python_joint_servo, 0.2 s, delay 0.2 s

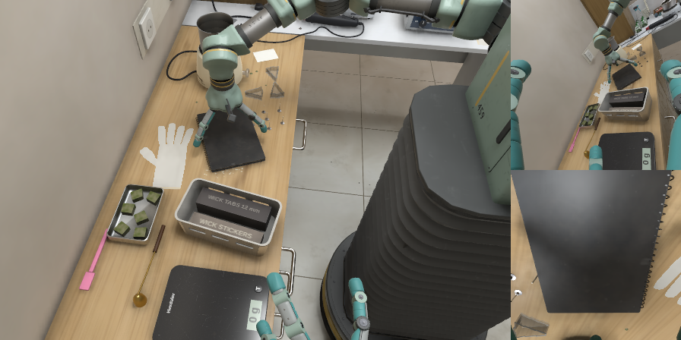R joints 91 17 -125 53 -88 75 -164, 633 -191 40, 0 0 -100, 99 -11 0, 142, tips 0 -106 130, 92 53 132, -91 52 132. L joints 20 98 -39 102 -8 70 134, 415 363 326, 40 -91 -7, -91 -40 -10, 142, tips 0 82 147, 71 -41 147, -71 -41 147. Torso joints 325. Camera 448 533 836, 8 -59 -80, -99 -14 0
right.servo_j([1.590, 0.297, -2.176, 0.934, -1.529, 1.307, -2.860])
right.gripper.move(0.142)
right.move_thumb(0.000, -0.106, 0.130)
right.move_index(0.092, 0.053, 0.132)
right.move_middle(-0.091, 0.052, 0.132)
left.servo_j([0.340, 1.704, -0.673, 1.778, -0.144, 1.213, 2.335])
left.gripper.move(0.142)
left.move_thumb(0.000, 0.082, 0.147)
left.move_index(0.071, -0.041, 0.147)
left.move_middle(-0.071, -0.041, 0.147)
torso.move(0.325)

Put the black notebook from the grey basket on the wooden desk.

right.servo_j([1.522, 0.275, -2.169, 0.868, -1.530, 1.271, -2.873])
right.move_thumb(0.000, -0.105, 0.130)
right.move_middle(-0.093, 0.053, 0.132)
